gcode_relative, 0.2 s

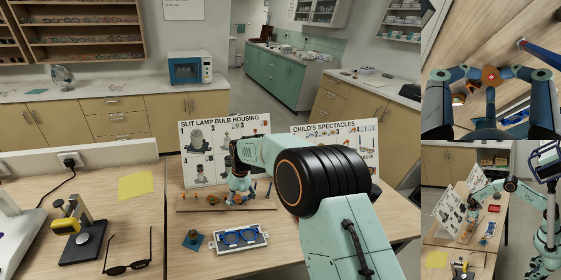R 578 151 25, 0 -1 -100, -89 -46 0, 35, tips 0 -26 133, 22 12 133, -22 12 133. Base. Camera 60 217 659, 83 6 -56, 8 -100 0

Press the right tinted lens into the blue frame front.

G91 G1 X-1.1 Y-0.1 Z10.4 A0.0 B0.0 C0.0 S20.3
